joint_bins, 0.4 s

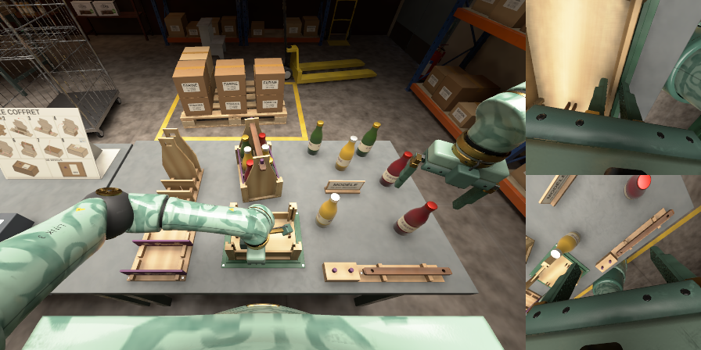R joints 112 78 -116 120 -120 98 -141, 360 -377 309, -1 0 -100, -48 -88 0, 110. L joints 57 14 -103 94 78 -88 26, 305 17 50, 0 0 -100, -100 0 0, 20. Torso joints 461. Base. Head 0 52. Camera 107 0 692, 62 0 -78, 0 -100 0

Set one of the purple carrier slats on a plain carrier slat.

128 128 128 128 128 128 128 255 133 129 130 133 134 123 131 64 128 128 128 128 128 128
